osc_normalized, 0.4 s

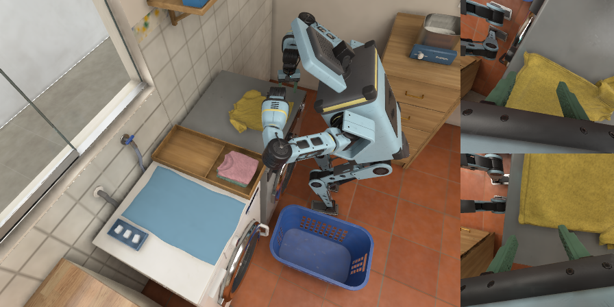R 372 -101 939, -1 10 -99, 96 27 2, 68. L 387 129 940, 1 -13 -99, 98 19 -2, 68. Base. Camera 244 1070 2023, 24 -53 -82, -95 -28 -10

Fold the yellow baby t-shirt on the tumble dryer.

[0.096, -0.025, 0.123, -0.027, -0.037, 0.431, -0.40, 0.059, -0.015, 0.129, 0.019, 0.017, 0.320, -0.40, 0.000, 0.000, 0.000]
